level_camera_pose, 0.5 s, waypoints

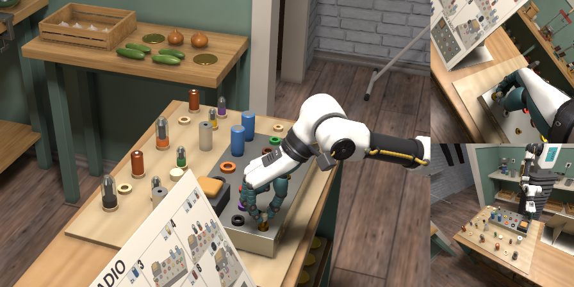R 93 785 989, 1 100 -1, -99 1 -12, 5, tips 14 36 124, 24 57 126, 6 55 125, -10 42 57, -21 41 51. Base. Camera 882, 0 53 85, 100 0 0
R523696497501600499401501488005t500500500i500500500m500500500r500500500l500500500 B500500500

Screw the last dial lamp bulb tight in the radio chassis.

R523696497500600500447501585000t503514495i498492497m499496499r500501499
